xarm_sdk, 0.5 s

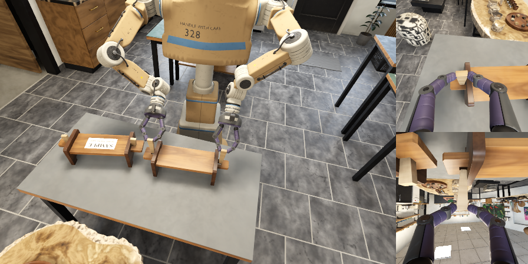R 494 -187 172, 90 -2 -44, 5 100 6, 20, tips 0 -18 146, 0 18 146. L 513 116 173, 72 -11 -68, -8 -99 8, 19, tips 0 18 146, 0 -18 146. Base. Camera 1085 25 872, -68 -2 -73, -9 99 5
right.set_servo_cartesian([493.9, -187.2, 172.0, 171.7, 63.6, 169.6])
right.set_gripper_position(132)
right.move_thumb(0.0, -18.0, 146.1)
right.move_index(0.0, 18.2, 146.0)
left.set_servo_cartesian([513.3, 116.4, 173.1, 173.5, -46.5, 0.3])
left.set_gripper_position(131)
left.move_thumb(0.0, 18.0, 146.2)
left.move_index(0.0, -18.0, 145.7)
base.move(0.0, 0.0, 0.0)

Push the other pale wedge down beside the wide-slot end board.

right.set_servo_cartesian([493.6, -185.1, 161.6, 171.6, 63.9, 169.7])
right.set_gripper_position(31)
right.move_thumb(0.0, -12.9, 144.5)
right.move_index(0.0, 11.0, 143.8)
left.set_servo_cartesian([513.4, 115.3, 164.6, 172.8, -46.8, 0.5])
left.set_gripper_position(27)
left.move_thumb(0.0, 12.3, 144.2)
left.move_index(0.0, -9.6, 142.6)
base.move(-0.1, 0.0, 0.0)
